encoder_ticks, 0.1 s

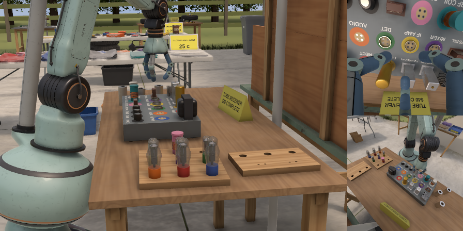R joints -23 0 106 -4 63 -21, 367 155 179, -1 1 -100, 70 71 0, 51, tips 0 -33 146, 29 17 146, -29 17 146. Torso joints 148. Base. Camera -421 -1279 459, 50 83 -26, 85 -52 -2
1783,2052,3256,2001,2765,1813,51,0,-33,146,29,17,146,-29,17,146,148,0,0,2048

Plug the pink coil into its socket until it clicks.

1870,2034,3278,2013,2758,1723,52,0,-33,146,29,17,146,-29,17,146,148,0,0,2048
